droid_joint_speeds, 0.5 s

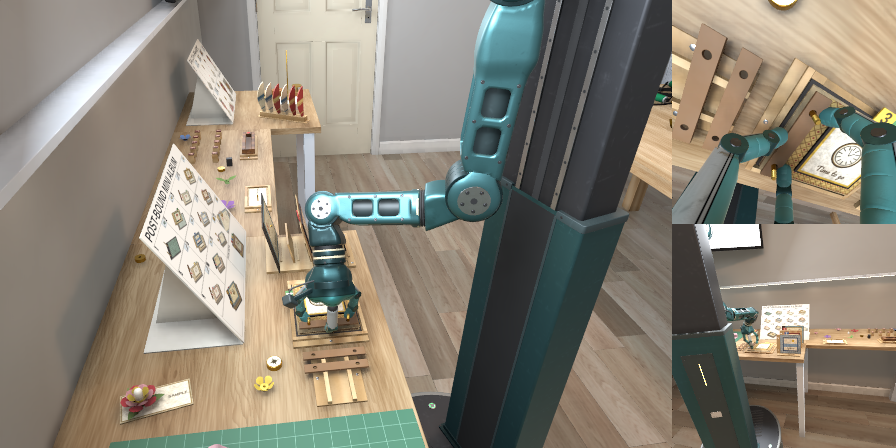R joints 36 -6 88 33 -94 69, 301 -101 23, -3 -9 -100, -27 -96 9, 52, tips 0 -4 151, 43 25 153, -43 25 153. Torso joints 806. Base. Camera 607 582 709, -36 -78 -52, -91 42 1

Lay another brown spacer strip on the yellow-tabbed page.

[0.00, 0.00, 0.00, 0.00, 0.00, -0.01, 0.44, 0.000, -0.075, 0.032, 0.042, 0.022, -0.001, -0.043, 0.023, -0.001, 0.000, 0.000, 0.000, 0.000]
